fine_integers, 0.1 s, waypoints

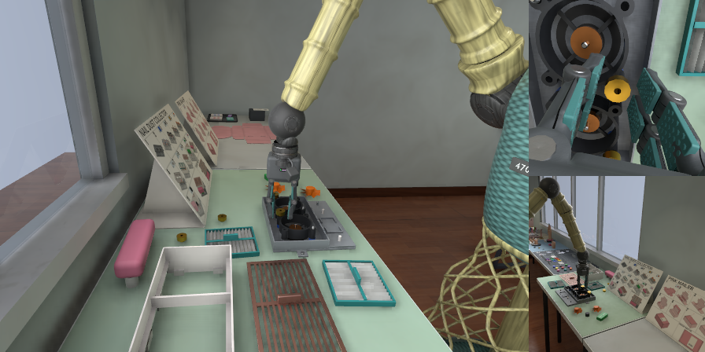R 662 -179 64, 0 -1 -100, 98 -21 0, 36. Base. Camera 797 507 426, -12 -92 -36, -99 11 4
66246,-17879,6376,24393,19755,-86,3637,0,0,0

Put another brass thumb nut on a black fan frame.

66477,-17944,8554,24464,19719,-109,3634,2,2,-1
